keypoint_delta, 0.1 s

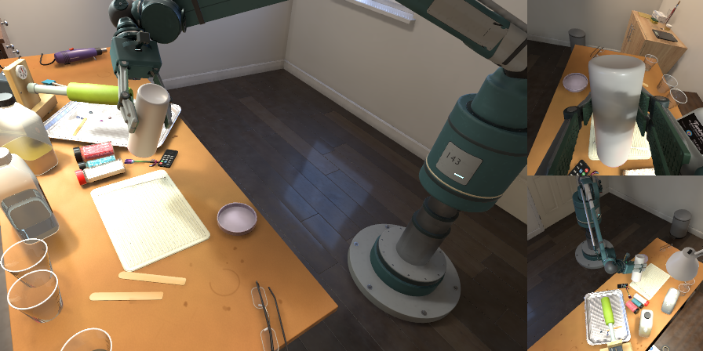R -239 440 694, 33 56 -76, -84 -19 -51, 72. Camera 670, 6 65 76, 100 -9 0

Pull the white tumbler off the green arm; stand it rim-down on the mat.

R499518477491466468502478495
